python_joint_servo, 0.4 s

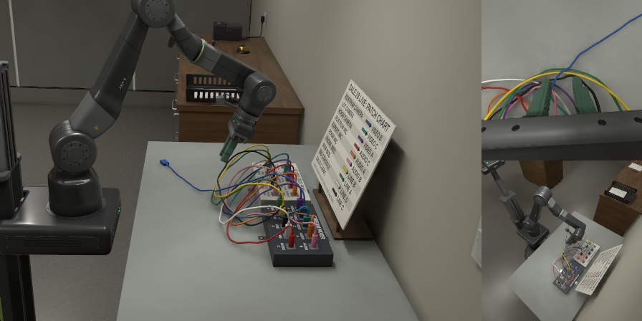R joints -16 37 81 6 86 13, 479 79 1006, -41 -2 -91, -3 100 -1, 29. Torso joints 475. Base. Camera 369 -1478 1664, 9 91 -39, 100 -8 6
arm.servo_j([-0.287, 0.651, 1.406, 0.097, 1.499, 0.233])
arm.gripper.move(0.029)
torso.move(0.475)
base.move(0.000, 0.000, 0.000)

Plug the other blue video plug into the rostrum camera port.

arm.servo_j([-0.339, 0.633, 1.523, 0.491, 1.466, 0.700])
